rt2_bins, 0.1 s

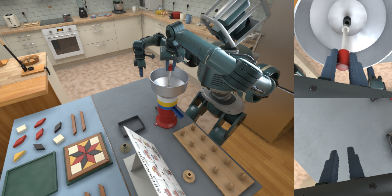R 371 -360 243, 0 0 -100, 26 97 0, 18. L 328 -88 405, -15 -26 -95, 87 -50 1, 21. Base. Camera 751 469 779, -35 -69 -64, -88 47 -4

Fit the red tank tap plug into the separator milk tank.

0 128 128 128 128 128 128 214 128 129 125 128 128 128 232 128 128 128
